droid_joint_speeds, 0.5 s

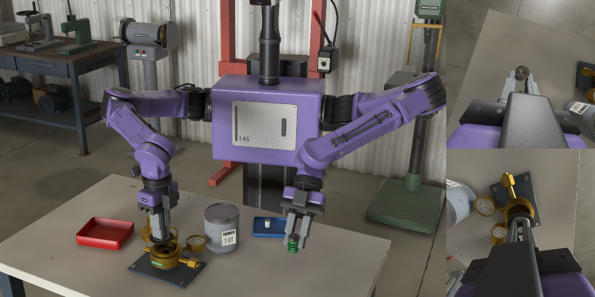R joints 107 32 74 79 -42 -104 6, 583 -165 918, 0 0 -100, 94 -34 0, 12. L joints 132 45 47 119 54 55 -121, 566 158 924, 64 -11 -76, -16 -99 0, 23. Torso joints 655. Base. Camera 1606 274 1607, -89 -24 -39, -26 97 -2

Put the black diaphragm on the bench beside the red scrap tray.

[-0.09, 0.42, -0.02, 0.07, -0.17, 0.04, -0.35, 1.00, 0.00, 0.01, 0.00, 0.00, 0.01, 0.00, -0.01, 1.00, -0.002, 0.000, 0.000, 0.000]
